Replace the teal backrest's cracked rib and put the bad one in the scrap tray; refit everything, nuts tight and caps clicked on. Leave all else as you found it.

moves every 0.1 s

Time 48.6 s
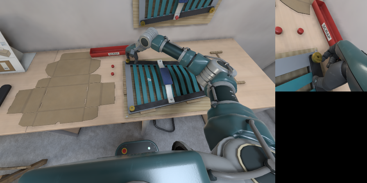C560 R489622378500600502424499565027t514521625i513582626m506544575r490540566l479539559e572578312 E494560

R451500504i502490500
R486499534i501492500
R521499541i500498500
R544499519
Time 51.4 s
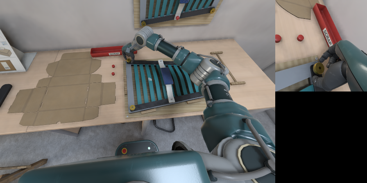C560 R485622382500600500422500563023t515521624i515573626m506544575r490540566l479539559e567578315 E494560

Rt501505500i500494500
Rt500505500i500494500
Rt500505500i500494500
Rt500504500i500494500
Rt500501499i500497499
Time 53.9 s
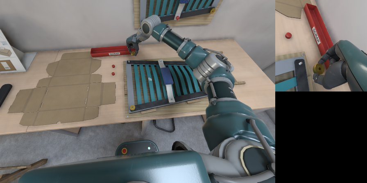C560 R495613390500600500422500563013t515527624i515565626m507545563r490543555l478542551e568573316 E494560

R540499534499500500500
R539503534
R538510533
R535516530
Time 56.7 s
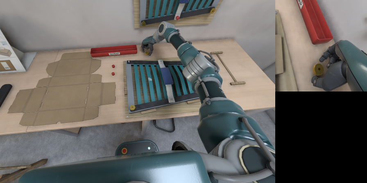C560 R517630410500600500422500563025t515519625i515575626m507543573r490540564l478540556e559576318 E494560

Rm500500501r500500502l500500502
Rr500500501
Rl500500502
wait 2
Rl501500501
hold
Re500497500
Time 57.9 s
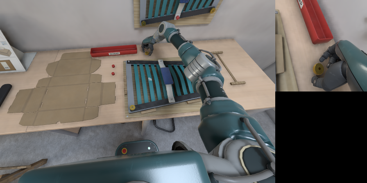C560 R518630409500600500422500563025t515519625i515575626m507543574r490540566l479539559e560575318 E494560

R499493498
R499487498
R500481499
R501478498t500498500i500502500
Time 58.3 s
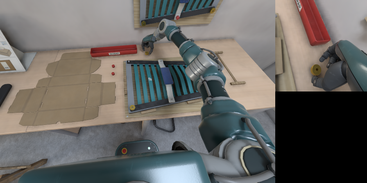C560 R518627409500600500423500563025t515519625i515575626m507543574r490540566l479539559e561574318 E494560

R512474493t500497500
R527472487
R543476481
R552482477e545496480
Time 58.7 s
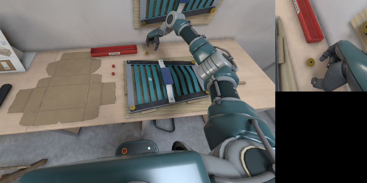C560 R525617406501600500423500563029t515517625i515576626m507543574r490540566l479539559e573571315 E494560

R556487476e545496476
R557490475e542497473
R558493475500500501500e538499473
R558494475e535497472
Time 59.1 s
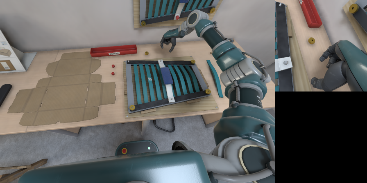C560 R550612395500600501423500563029t515516625i515577626m507543574r490540566l479539559e591570304 E494560

R558496475
R558498475
R558500475
R556502475
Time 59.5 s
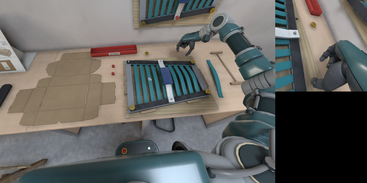C560 R574611385500600501423499563029t515516625i515577626m507543574r490540566l479539559e603569292 E494560

R550505478
R540508482
R522513489
R508516495
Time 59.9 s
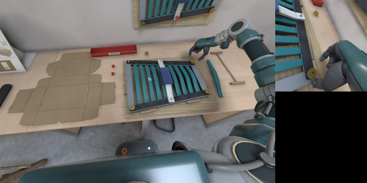C560 R590613379500600500423500563029t515516625i515577626m507543574r490540566l479539559e608569285 E494560

R499516499
R498513499
R498510499
R499508499
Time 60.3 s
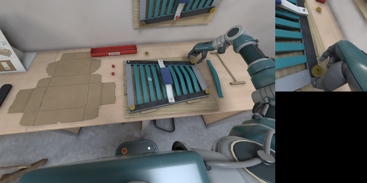C560 R591620378500600500422500563029t515516625i515577626m507543574r490540566l479539559e608571285 E494560

R499505499
hold
R499500498
hold
hold
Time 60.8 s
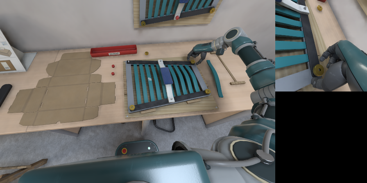C560 R591622378500600500422500563029t515516625i515577626m507543574r490540566l479539559e608571285 E494560

R500499499
Rt500504500i500496500
R501500499t500505499i500495499
R504501500t501510499i501490498m500500498r500500498l500500498
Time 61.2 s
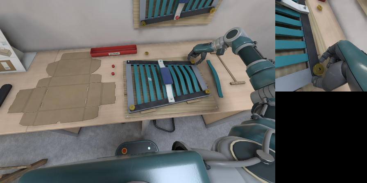C560 R591622378500600500423500563023t515520624i515572625m507543574r490540566l479539559e607571285 E494560

R518501503t500501500i500498500m499500500r500500501l500499500e495498508
R527499502i500502500r500500501e495497509
R511499486500501500500i499502500l500500501e509495489
R483499467m500500501
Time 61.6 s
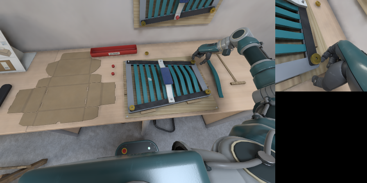C560 R598622378500600500423500564023t515521624i514574625m506543574r490540566l479539559e608570284 E494560

R463499475
R455499501i503488500
R475498530
R505500542i500498500
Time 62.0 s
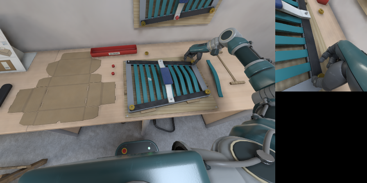C560 R586622380500600499423500564025t520518625i515573625m506543574r490540566l479539560e608571284 E494560

R529500531
R541500504t490505500
R532500478t488513499
R505499459t497504500
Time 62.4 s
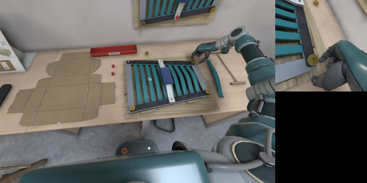C560 R598622379500600500423500564022t516521624i515573625m506543574r490540566l479539560e605571288 E494560

R476497459
R458498483t500499500e509496485
R459499510i503487500
R485498535i501496500
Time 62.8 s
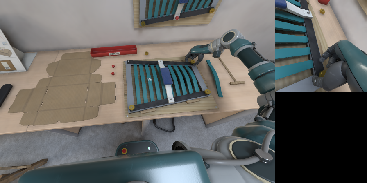C560 R585622377500600500423500564022t515521624i515573626m506543574r490540566l479539560e610570282 E494560

R514501542i500499500
R534499524
R543499496t488505500
R525500471t488511499
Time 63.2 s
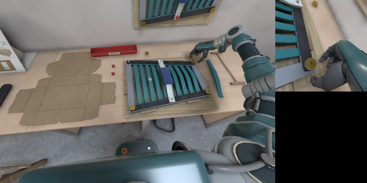C560 R596622383499600500423500564025t518518625i515573626m506543574r490540566l479539560e603571291 E494560

R496498457t496503500
R469497464t498501500
R454499490
R466499519i502488499
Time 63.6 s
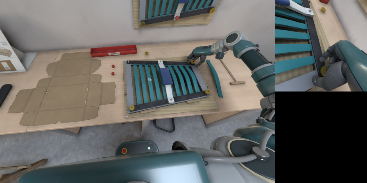C560 R586622374500600501423500564023t515521624i515574626m506543574r490540566l479539560e611570279 E494560

R493500539i500497500
R521500540i500499500
R537499516i500501500e486495522
R541499489t483510500e508493493
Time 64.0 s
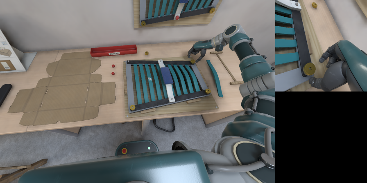C560 R593622385499600500423500564028t519515625i515572625m506543574r490540566l479539560e602572293 E494560

R517500464t494507499e527495465
R487497455t499501500
R463498472
R453499499t501499500i503488499
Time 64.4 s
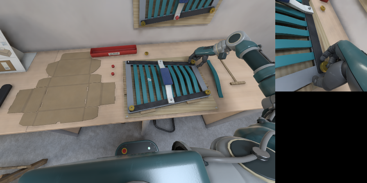C560 R589622372500600500423500564024t514521624i515576625m506543574r490540566l479539560e612570278 E494560

R474498528i501492500
R504500541i500498500
R528500533
R540500507t494503500i500501500
